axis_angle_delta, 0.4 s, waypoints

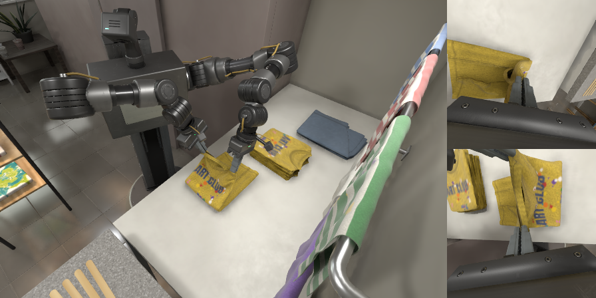R 403 129 996, 6 37 -93, 47 -83 -30, 3. L 531 197 986, 16 -34 -93, 39 -84 37, 3. Base. Camera 991 -106 1649, -61 34 -72, 45 89 4

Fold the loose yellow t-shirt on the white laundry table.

right position: 0.7 -3.1 0.0; rotation: -0.01 0.14 -0.99 0.4; gripper: 0.0
left position: 1.3 -4.0 0.0; rotation: -0.22 -0.13 -0.97 0.5; gripper: 0.0
base: 0.0 0.0 3.9
